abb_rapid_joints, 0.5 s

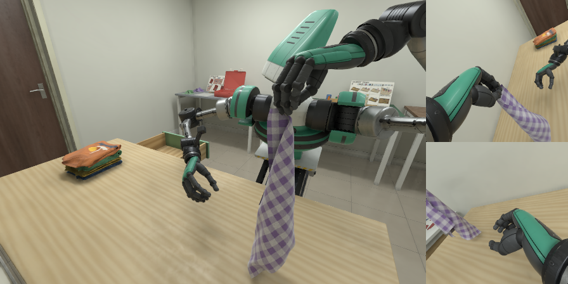R joints 46 71 -46 122 74 -21 66, 522 -109 914, 7 87 -49, 100 -4 5, 28, tips 15 25 125, 21 68 125, 4 69 125, -13 70 122, -27 72 110. L joints 114 47 -61 92 107 -68 -8, 548 87 1201, 21 -30 -93, -48 79 -37, 0, tips 16 -48 121, 21 -56 125, 4 -55 125, -13 -51 121, -27 -53 109. Torso joints 175. Base. Camera 940 172 1286, -78 -50 -38, -54 84 -1
T_ROB_R: MoveAbsJ [46.3,71.3,-45.8,122.4,74.3,-20.8,65.6], vmax, fine, tool0;
T_ROB_R: g_MoveTo 28.4;
T_ROB_R: Set_thumb [15.1,25.1,124.6];
T_ROB_R: Set_index [20.9,68.4,125.3];
T_ROB_R: Set_middle [3.9,68.6,125.1];
T_ROB_R: Set_ring [-12.6,69.5,121.8];
T_ROB_R: Set_little [-27.4,71.6,109.6];
T_ROB_L: MoveAbsJ [114.0,47.2,-61.1,91.8,107.5,-68.4,-7.6], vmax, fine, tool0;
T_ROB_L: g_MoveTo 0.0;
T_ROB_L: Set_thumb [16.3,-48.0,120.6];
T_ROB_L: Set_index [20.5,-55.8,125.3];
T_ROB_L: Set_middle [4.2,-54.6,124.7];
T_ROB_L: Set_ring [-12.7,-51.0,121.3];
T_ROB_L: Set_little [-27.2,-52.8,109.1];
Set_torso [174.6];
Set_base [0.0,0.0,0.0];

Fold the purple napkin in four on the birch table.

T_ROB_R: MoveAbsJ [36.6,65.9,-40.7,124.7,52.3,-15.8,88.0], vmax, fine, tool0;
T_ROB_R: g_MoveTo 28.0;
T_ROB_R: Set_thumb [15.0,25.3,124.5];
T_ROB_R: Set_middle [3.9,68.3,125.1];
T_ROB_R: Set_ring [-12.6,68.5,121.8];
T_ROB_R: Set_little [-27.3,71.5,109.6];
T_ROB_L: MoveAbsJ [112.8,37.7,-56.7,73.9,120.0,-82.0,-31.2], vmax, fine, tool0;
T_ROB_L: Set_thumb [17.3,-56.6,117.2];
T_ROB_L: Set_index [19.9,-46.1,121.5];
T_ROB_L: Set_middle [4.6,-50.4,122.7];
T_ROB_L: Set_ring [-12.7,-50.9,121.3];
T_ROB_L: Set_little [-27.1,-52.8,109.1];
Set_base [0.0,0.2,0.0];
